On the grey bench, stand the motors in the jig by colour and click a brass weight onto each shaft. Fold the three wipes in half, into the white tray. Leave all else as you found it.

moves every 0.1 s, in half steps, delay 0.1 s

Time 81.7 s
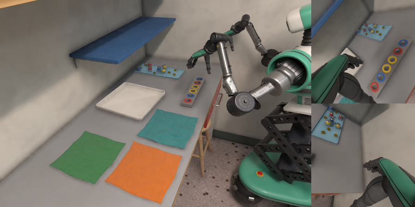C534 R613639625500600500432500573096t515488623i521606624m504606625r487607622l472604602e686654606 L554633531500600499568499426096t515512623i521394624m504394625r488393622l472396602e585638449

hold
B501501503
B503503511
B506507523
B510511536
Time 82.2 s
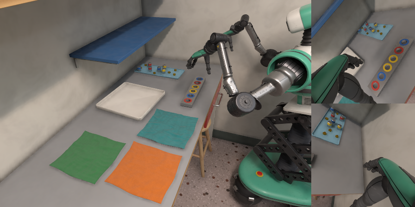C534 R609638623500600500430500571096t515488623i521606624m504606625r487607622l472604602e681654606 L553633527500600499570499428096t515512623i521394624m504394625r488393622l472396602e585638446

R496500498 B513515547
L496502498 B516517557
B518520566
B519522573
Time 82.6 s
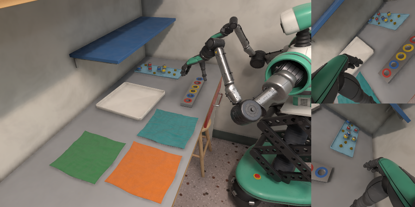C534 R582639607500600500420500560096t515488623i521606624m504606625r487607622l472604602e657654601 L542633504500600499580499440096t515512623i521394624m504394625r488393622l472396602e587638429

B520524579
B521526582
B522527585
B522526584
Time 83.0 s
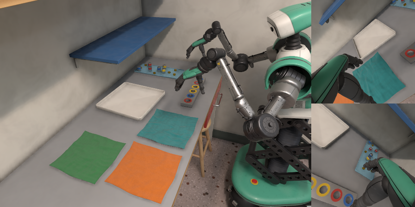C534 R549639576500600500408500540096t515488623i521606624m504606625r487607622l472604602e624654588 L533633466501600499591499460096t515512623i521394624m504394625r488393622l472396602e594638404

B522525583
B521524579
B519523574
B517520567
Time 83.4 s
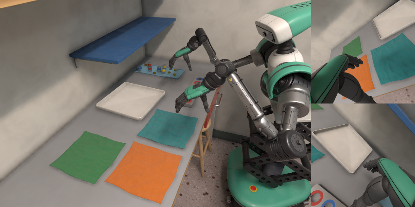C534 R524639539500600500402500519096t515488623i521606624m504606625r487607622l472604602e595654567 L533633429501600500598499481096t515512623i521394624m504394625r488393622l472396602e607638381

B516518558
B513514548
B510511537
B507507525
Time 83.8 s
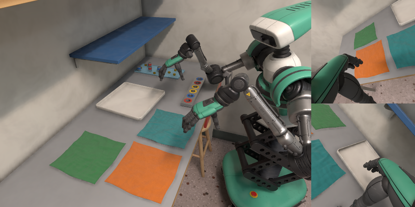C534 R513639513500600500400500505096t515488623i521606624m504606625r487607622l472604602e579654551 L538633405501600500600499495096t515512623i521394624m504394625r488393622l472396602e617638369

B504504512
hold
hold
hold
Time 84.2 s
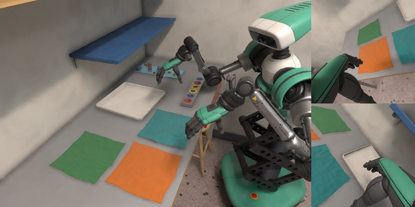C534 R512639509500600500400500502096t515488623i521606624m504606625r487607622l472604602e576654548 L539633402501600500600499497096t515512623i521394624m504394625r488393622l472396602e619638367

hold
hold
hold
Rr500497501
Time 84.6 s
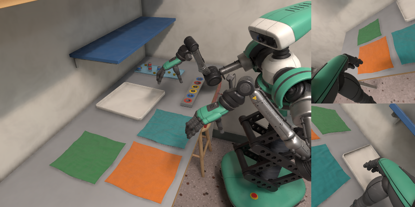C534 R512639509500600500400500502096t515488623i521606624m504606625r487607622l472604602e576654548 L539633402501600500600499497096t515512623i521394624m504394625r488393622l472396602e619638367

Ri501500500m501500500r500476499l501488505
Ri502500500m502500500r501442481l505457504
Rr502440455l507437481
Ri502500500r502461451l505450456
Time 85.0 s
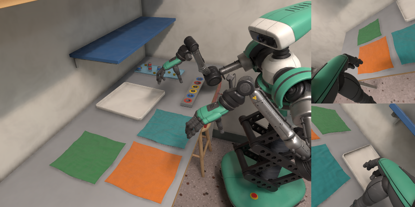C534 R512639509500600500400500502096t515488623i523605624m506606625r488551603l476561605e576654548 L539633402501600500600499497096t515512623i521394624m504394625r488393622l472396602e619638367

Rr501488467l503477458
Rr501499488
Rr501500497l500501491
R500500504r501500498l500501496
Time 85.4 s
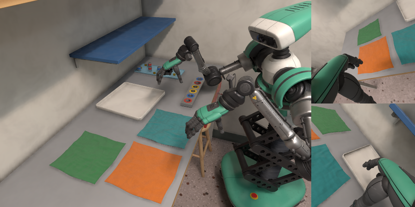C534 R512639509500600500400500502096t515488623i524605624m506606625r490539570l479538563e576654548 L539633402501600500600499497096t515512623i521394624m504394625r488393622l472396602e619638367

R503500514500502500500r500500498l500501497e498490534
R504504528500504500500t500501500i500499500m500499500r500501496e500484564
R507506550500506500500e505484580
R510510565500508498500t500503501i500498501m500497500e515498569
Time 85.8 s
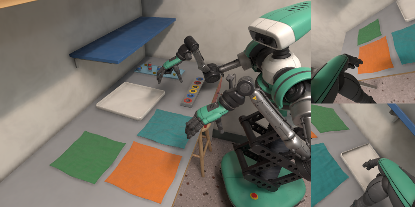C534 R513639514500600501400500505096t515488623i524604624m506606625r490540567l479539560e577652559 L539633402501600500600499497096t515512623i521394624m504394625r488393622l472396602e619638367

R511510579498510500500
R512512587500510500500t500503501i500497501m500497500
R514512593500512500500t500506502i500496501m500499500l500500499
R514512595500512500500t500501500i499500500
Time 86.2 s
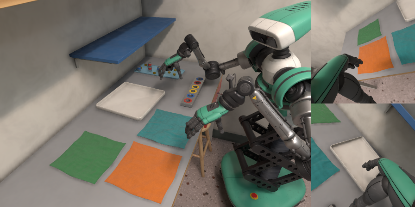C534 R515642532500600500401500512095t515492624i524601626m506603625r490540566l478539560e582655570 L539633402501600500600499497096t515512623i521394624m504394625r488393622l472396602e619638367

R512512597500512500500t500505501i500499500m500497500
R512512597500512498500t500518503i499492502m500490501r500500498l501500498
R512512597500512498500t500501500i500498500m500497500r499500500l501500500
R514512597502512500500t500504501i500497500m500497500r500500499
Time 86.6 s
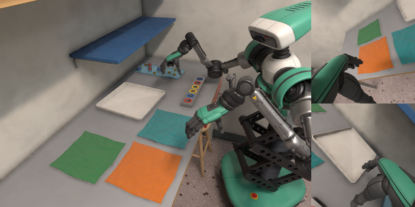C534 R517645551500600499402500521078t515503627i523596627m506596626r490540565l479539558e589658580 L539633402501600500600499497096t515512623i521394624m504394625r488393622l472396602e619638367

R514512597502512500500t500489498i501505499r500500501
R514512597500512500500t500497498i500498499m500498500l500500501
R512512597500512500500i500498499
R512514597502512500500i500498499m501497500
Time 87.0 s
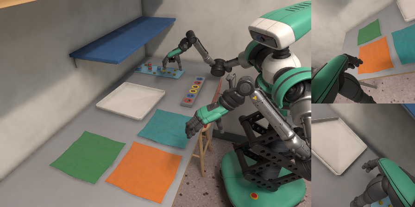C534 R519647571500600499404500529084t515497625i523596626m506596626r490540566l479539559e597659589 L539633402501600500600499497096t515512623i521394624m504394625r488393622l472396602e619638367

R510514598502512500500t500503500i500498500
R508514598500514500500t500515502i500493501m500492500r500500499l500500499
R502514596500514500500t500501500i500499500m500499500l500500499
R496516594500512500500t500502500i500497500m500497500r499500500l500499500
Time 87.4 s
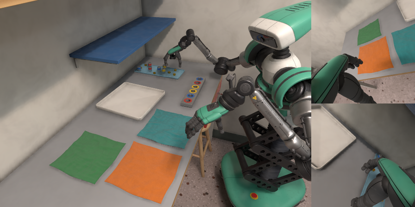C534 R520651591500600499407501537070t515505626i523592626m506590626r490540565l479539559e604659595 L539633402501600500600499497096t515512623i521394624m504394625r488393622l472396602e619638367

R490518595502512500500t500498499i500498500r500500501l500500501
R486522595502512502500i500497500m500496500
R480522593502514502500t500502500i500497500
R478522594500514502500t500503500m500496500
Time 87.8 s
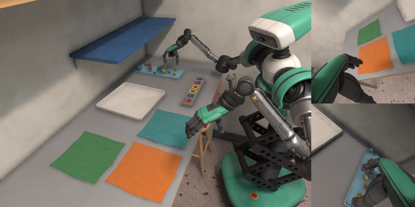C534 R517655610500600500411500545070t515504625i523589626m506588626r490540566l478539560e607657598 L539633402501600500600499497096t515512623i521394624m504394625r488393622l472396602e619638367

R476522594500514500500t500503500i500497500
R478524596502512500500t500503500i500497500m500496500
R476524596502512502500t500503500i500497500
R478522594502514502500t500503500i500497500m500495500
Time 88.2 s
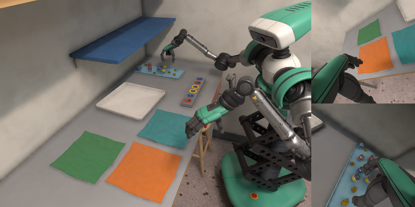C534 R512660629501600499415501552063t515507625i523586626m506584626r490540566l478539560e604653600 L539633402501600500600499497096t515512623i521394624m504394625r488393622l472396602e619638367

R478522590502514502500t500503500i500497500
R479520584502512502500t500503500i500497500m500496500
R483518571502510502500t500503500i500496500
R486512557500508502500t500504500i500496500
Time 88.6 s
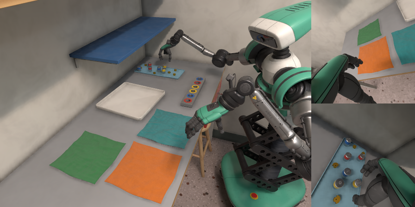C534 R507665645501600499419501559055t515510625i523582626m506579626r490540566l478539560e599646600 L539633402501600500600499497096t515512623i521394624m504394625r488393622l472396602e619638367

R490508537i500496500
R495504522502504500500t500509499i500496499m500495499r500500499l501500499
Rt501521496i500490498m500489497r500500497l501500497
R498500502t500501500i501500500m500501500r500500499l501500500
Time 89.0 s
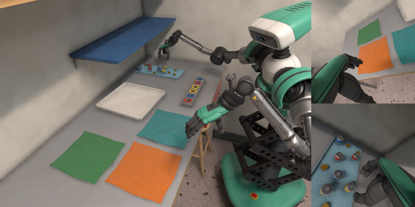C534 R506666651501600500421501561039t515521624i523576625m506574625r490540565l479539559e597643599 L539633402501600500600499497096t515512623i521394624m504394625r488393622l472396602e619638367

Rr500500501l500500501
Ri500505501
hold
Rt500498500
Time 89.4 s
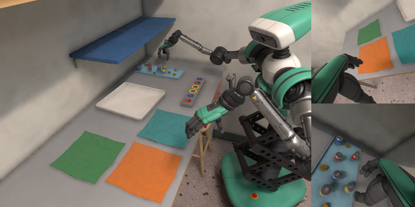C534 R506666651501600500421500561048t515515625i524578626m506579625r490540566l479539560e597643599 L539633402501600500600499497096t515512623i521394624m504394625r488393622l472396602e619638367

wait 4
R502508498
R502518498500500502500
R502532498
R500540496
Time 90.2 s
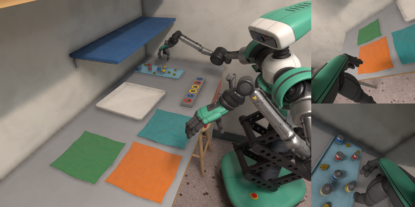C534 R506669651500600500421500561048t515515625i524578626m506579625r490540566l479539560e598645599 L539633402501600500600499497096t515512623i521394624m504394625r488393622l472396602e619638367

R500546496500498500500
R500544496
R502538498
R500530500
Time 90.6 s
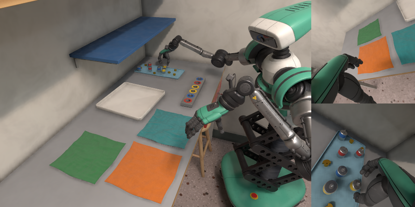C534 R506678650500600500420500560048t515515625i524578626m506579625r490540566l479539560e600649598 L539633402501600500600499497096t515512623i521394624m504394625r488393622l472396602e619638367

R500520500
R500512500
R502506500
hold
